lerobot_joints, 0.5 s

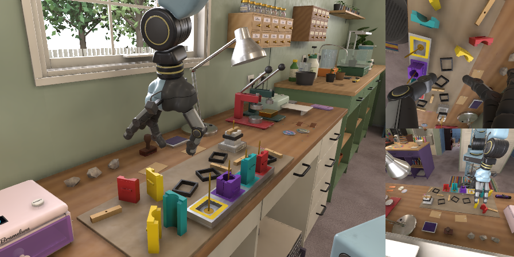R joints -22 26 5 114 -20 37 3, 632 229 160, 14 -11 -98, 78 63 3, 60, tips 0 -42 176, 30 124 157, 0 41 178, -30 124 157. Torso joints 471. Camera 32 463 415, 86 -40 -32, -42 -91 1
{"j1.pos": -22.5, "j2.pos": 26.1, "j3.pos": 4.8, "j4.pos": 114.1, "j5.pos": -19.6, "j6.pos": 37.1, "j7.pos": 3.3, "grip.pos": 39, "thumb_x.pos": 0.0, "thumb_y.pos": -42.5, "thumb_z.pos": 175.9, "index_x.pos": 30.3, "index_y.pos": 124.3, "index_z.pos": 156.9, "middle_x.pos": 0.0, "middle_y.pos": 40.6, "middle_z.pos": 177.9, "ring_x.pos": -30.3, "ring_y.pos": 124.2, "ring_z.pos": 157.0, "t1.pos": 471.1}

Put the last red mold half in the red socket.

{"j1.pos": -32.3, "j2.pos": 36.1, "j3.pos": 4.2, "j4.pos": 103.5, "j5.pos": -27.1, "j6.pos": 39.2, "j7.pos": 10.6, "grip.pos": 40, "thumb_x.pos": 0.0, "thumb_y.pos": -43.7, "thumb_z.pos": 175.9, "index_x.pos": 30.3, "index_y.pos": 123.8, "index_z.pos": 157.5, "middle_x.pos": 0.0, "middle_y.pos": 40.9, "middle_z.pos": 177.8, "ring_x.pos": -30.3, "ring_y.pos": 124.2, "ring_z.pos": 156.9, "t1.pos": 471.2}
